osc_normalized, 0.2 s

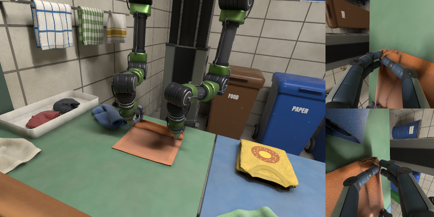R 322 -90 853, -75 0 -67, -67 0 75, 0, tips 0 -10 145, 12 7 148, -12 7 147. L 322 118 851, -74 0 -67, 67 0 -74, 0, tips 0 13 145, 12 -3 147, -12 -3 146. Base. Camera 1011 264 1273, -86 -29 -43, -36 93 8

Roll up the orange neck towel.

[0.045, 0.003, -0.010, 0.007, 0.089, 0.001, 1.00, 0.000, 0.000, 0.000, 0.000, 0.000, 0.000, 0.000, 0.000, 0.000, 0.041, -0.002, -0.009, -0.003, 0.087, 0.002, 1.00, 0.000, 0.000, 0.000, 0.000, 0.000, 0.000, 0.000, 0.000, 0.000, 0.000, 0.000, 0.000]
